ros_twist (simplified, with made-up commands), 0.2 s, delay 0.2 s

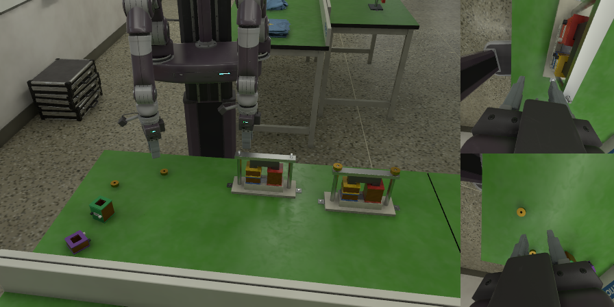R 398 -189 150, 0 0 -100, 94 33 0, 41. L 366 143 156, 0 1 -100, 98 -20 -1, 51. Base. Camera 1566 52 948, -82 2 -58, 4 100 -2

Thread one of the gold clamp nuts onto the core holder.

right_twist: {linear: {x: 0.039, y: -0.243, z: -0.039}, angular: {x: 0.00, y: -0.01, z: 0.32}}
right_gripper: {position: 0.041}
left_twist: {linear: {x: -0.015, y: -0.231, z: -0.029}, angular: {x: 0.00, y: 0.00, z: 0.00}}
left_gripper: {position: 0.051}
cmd_vel: {linear: {x: 0.000, y: 0.000}, angular: {z: 0.00}}
